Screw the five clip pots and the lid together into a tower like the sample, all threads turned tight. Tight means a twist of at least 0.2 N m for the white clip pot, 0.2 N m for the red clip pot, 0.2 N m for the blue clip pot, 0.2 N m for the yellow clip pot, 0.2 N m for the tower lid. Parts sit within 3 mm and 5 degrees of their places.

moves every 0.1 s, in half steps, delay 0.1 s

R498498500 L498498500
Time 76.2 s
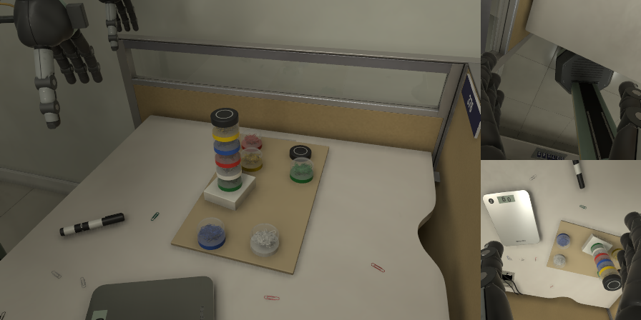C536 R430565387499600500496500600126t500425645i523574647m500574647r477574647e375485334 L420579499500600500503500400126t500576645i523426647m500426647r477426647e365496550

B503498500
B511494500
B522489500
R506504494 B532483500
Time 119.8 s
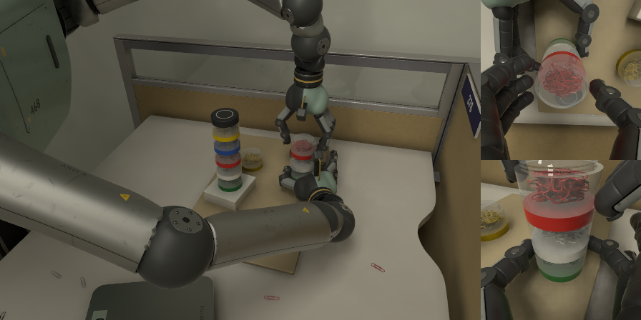C536 R531643436488519597599493514051t500464644i523578645m500533647r477577645e475590329 L532626437500600500406499534061t500541645i523462647m500462646r477461647e476532481

L496498500500508500500t500495500i500505500m500505500r500505500e499490490
L498498500500508500500t500501500i500505500m500501500r500505500e499490490
L498498500498506500500t500501500i500506500r500505500e501494492
L498498500500506500500i500506500r500505500
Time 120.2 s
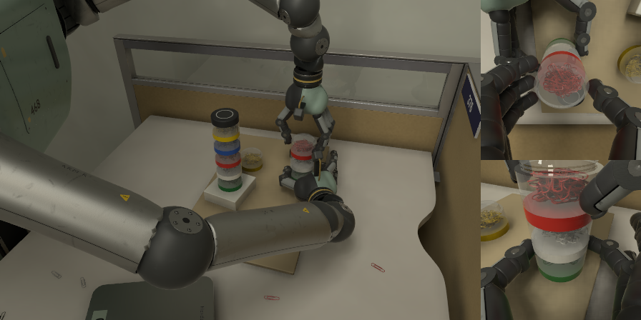C536 R531643436488519597599493513051t500464644i523578645m500533647r477577645e475590329 L532626437500600500408500540056t500538645i523468647m500465647r477468647e476529481

L498498500500508500500i500506500r500506500
L498498498500508500500i500506500r500506500
L498498500500506500500i500506500r500506500
L498498500500514500500i500501499r500506500
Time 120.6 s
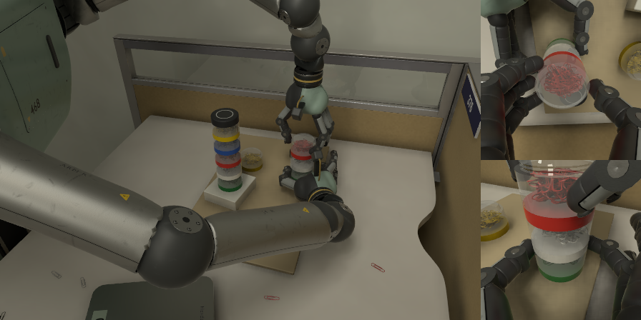C536 R531643436488519597599493513051t500464644i523578645m500533647r477577645e475590329 L532626437500600500410500544056t500539645i523474647m500465647r477474647e476529480

L496498500500552500500t500497500i500502499m500501500r500501500
L496498500500594500500t500492499i500504499m500503500r500502499
L496498500500614500500t500487498i500507498m500506499r500504498
L496500498500616500500t500487498i500508498m500506499r500505498
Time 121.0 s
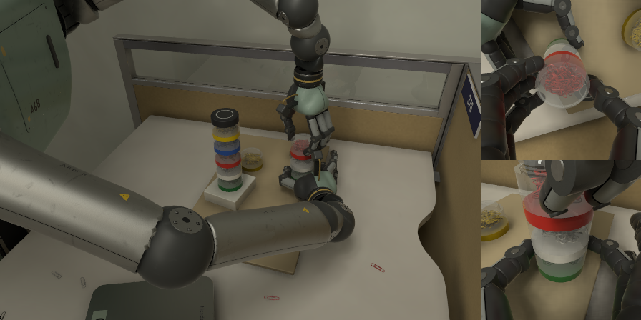C536 R531643436488519598599493513051t500464644i523578645m500533647r477577645e475590329 L531626437500600500441500581054t500538645i523474647m500466647r477475647e475527479

L498498500500618498500t500487498i500509498m500507499r500507498
L496498500500616498500
L496498500500616500500e499492486
L496498500502616500500
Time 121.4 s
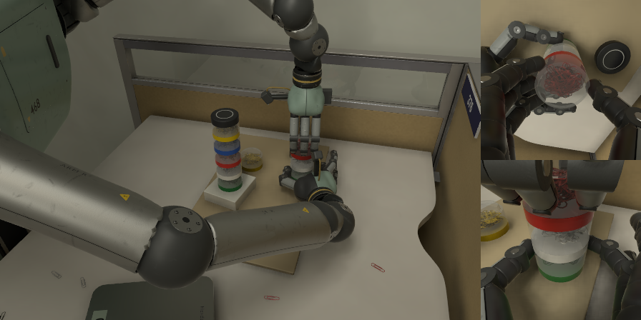C536 R531643436488519598599493513051t500464644i523578645m500533647r477577645e475590329 L531626437500600500524500597053t500537645i523475647m500466646r477476646e474522477

L498498500500616500500e501500492
L496498502500616500500e504508500
L496500502500618500500e504508500
L498500502500618500500e502502494
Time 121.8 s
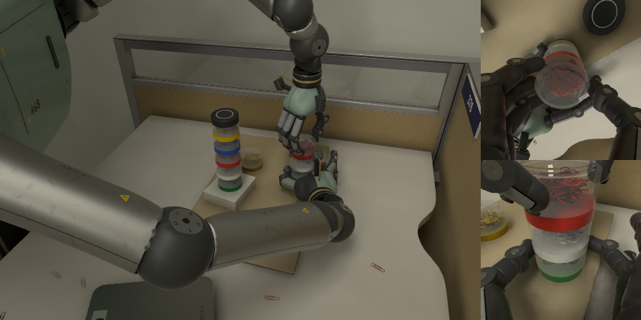C536 R531643436488519598599493513051t500464644i523578645m500533647r477577645e475590329 L531626437500600500589500545053t500537645i523475647m500467646r477476646e474521477

L498500502500616500500e502502494
L498498502500616498500e502502496
L498500502500616498500e502500494
L498500502502612500500e504506494
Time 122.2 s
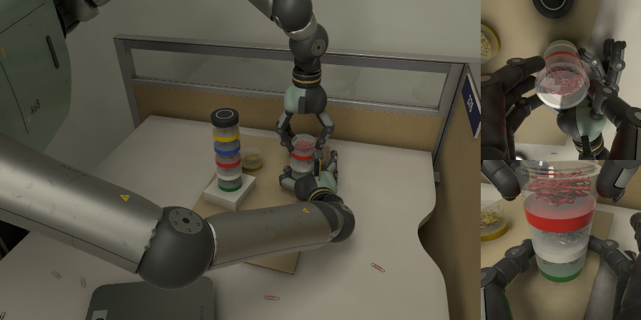C536 R532643436488519598599493513051t500465644i523578645m500533647r477577645e475590329 L531626437500600500592500461053t500537645i523475647m500466646r477476646e473520477

L498498502502612500500e504506494
L500500502500610500500e504506496
L500500502500610500500e502504496
L500500502500610500500e504506494
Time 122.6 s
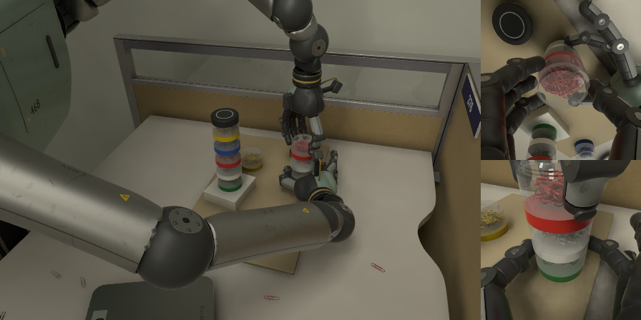C536 R532643436488519598599494513051t500465644i523578645m500533647r477577645e475590329 L531626437500600500533500406053t500537645i523475647m500467646r477476646e473520476

L500500500500598500500e504512498
L500500500500582500500e506520504
L500498500500568500500
L500498500500552498500i500511498r500501500e504502494
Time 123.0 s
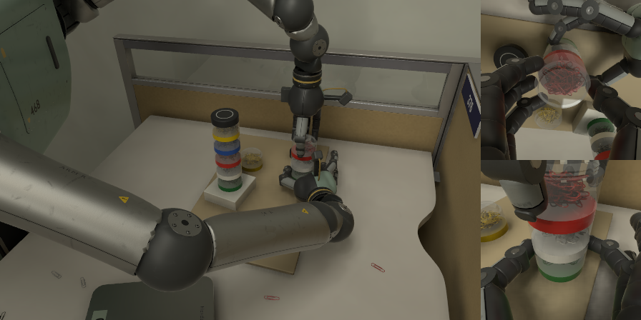C536 R532643436489519598599494512051t500465644i523578645m500533647r477577645e475591329 L531627437499600500473500404053t500537645i523474647m500467646r477479646e474522477

L502498498500534498500i500512497r500498501
hold
hold
L500498500500506500500t500488498i500510497
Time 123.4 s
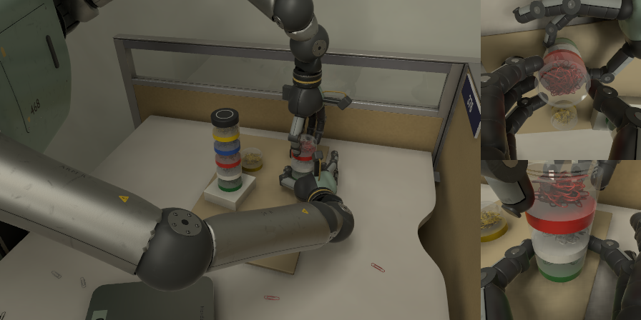C536 R532643436489519598599494512051t500465644i523578645m500533647r477577645e475590329 L531627437500600500450500414052t500537645i523473647m500467646r477479646e474521477

L500496500500508500500t500495499i500505499m500502500
L500496498500508498500t500501500i500499500m500499500
L500492498500506498500
L500472498500498500500i500499500m500499500r500499500
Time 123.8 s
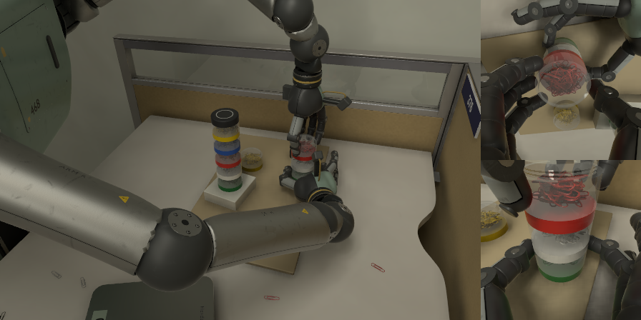C536 R532643436489519598599494512051t500465644i523578645m500533647r477577645e475590329 L531627437500600500447500415054t500538645i523473647m500466647r477479646e474521477

L498450498500488500500t500501500i500499500m500499500r500499500
L496426498498468500500t500501500i500497500m500498500r500498499
L491416493498448500500t500505500i500492500m500494500r500492500
L479428463500436500500t500508500i500487499m500491500r500485500
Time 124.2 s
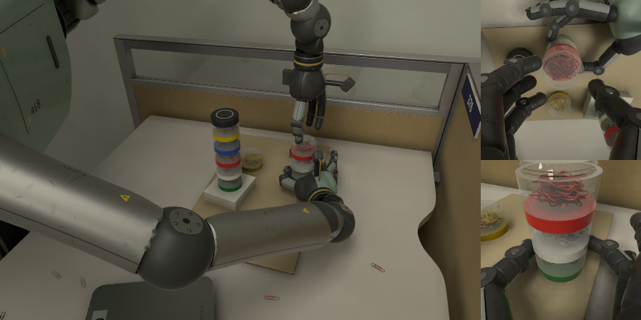C536 R531643436488519598599493513051t500465644i523578645m500533647r477577645e475590329 L531615437500600500461500408057t500540645i523471647m500465647r477477646e472516477

L465452428500428500500t500511500i500485499m500489500r500480500
L453482405500426502500i500488499r500483500
L449504397500426502500t500505500i500493500e513512451
L445514396500424500500t500501500m500499500e512510443
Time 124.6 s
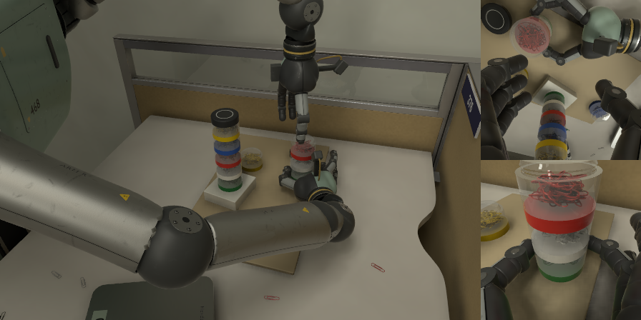C536 R531643436488519597599493514051t500465644i523578645m500533647r477577645e475590329 L525606424500600500506500400075t500548645i523457646m500455647r477459646e471514474

L439514398500424500500t500499500e508506443
L426514415500424500500t500498500e505506460
L411514432500426500500e504508478
L398514445498424500500e501502486
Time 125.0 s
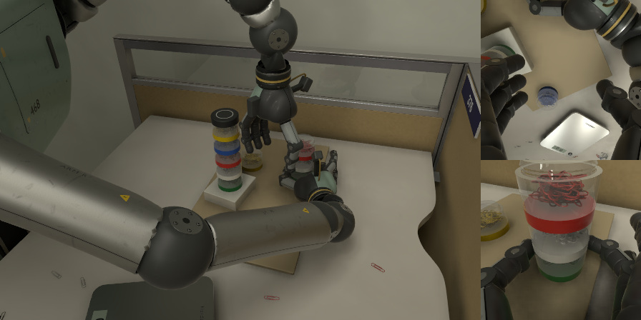C536 R531643436488519598599493514051t500464644i523578645m500533647r477577645e475590330 L509610401500600501564500423077t500549645i523454647m500454647r477454646e472515463

L392516451498424500500e503506488
L395520455500426500500e507514481
L399530459500426500500e506512472
L428550471500430500500e512530473
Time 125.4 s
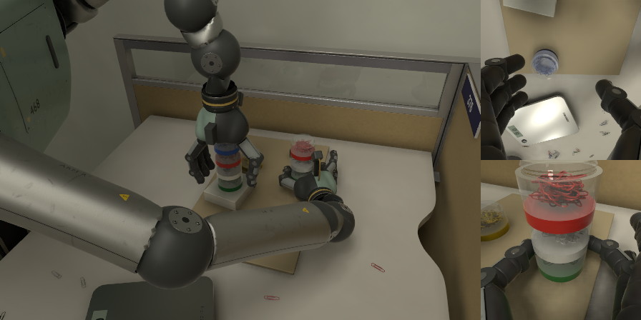C536 R531643436488519597599493514051t500464644i523578645m500533647r477577645e475590329 L486614391501600500595499469077t500548645i523454647m500454647r477454646e473516460

L461568485498438502500e519550481
L484572495498450502500
L496556502500464500500
L498532502500480500500
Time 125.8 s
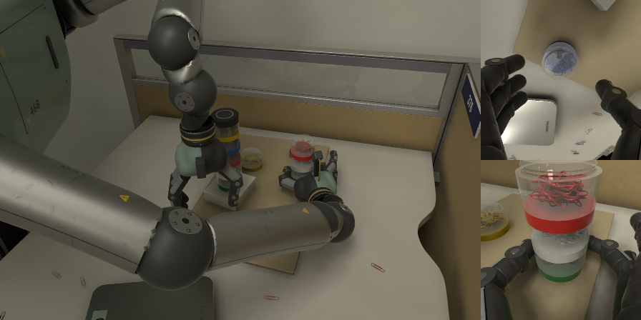C536 R531643436488519597599493514051t500464644i523578645m500533647r477577645e475590329 L478628388500600500599500510077t500548645i523454647m500454647r477454646e476524456

hold
hold
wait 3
L498498504
hold
